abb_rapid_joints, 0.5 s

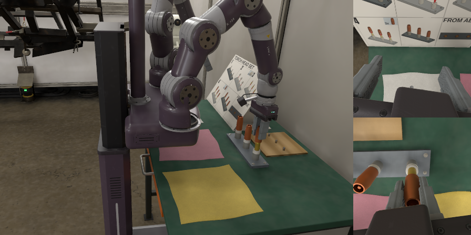R joints -14 17 23 115 0 25 2, 373 -112 939, 0 0 -100, 20 -98 0, 25. L joints 53 -19 26 129 43 32 -96, 295 366 1077, 47 3 -88, -12 -99 -9, 94. Torso joints 719. Base. Camera -97 -981 1414, 17 90 -41, 99 -16 4
T_ROB_R: MoveAbsJ [-13.6,17.3,22.8,115.1,0.4,24.9,1.7], vmax, fine, tool0;
T_ROB_R: g_MoveTo 24.7;
T_ROB_L: MoveAbsJ [52.9,-18.9,25.9,129.4,42.8,31.8,-95.6], vmax, fine, tool0;
T_ROB_L: g_MoveTo 94.0;
Set_torso [719.1];
Set_base [0.0,0.0,0.0];

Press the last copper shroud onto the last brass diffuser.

T_ROB_R: MoveAbsJ [-13.5,18.9,23.8,114.5,0.4,22.8,1.6], vmax, fine, tool0;
T_ROB_R: g_MoveTo 0.0;
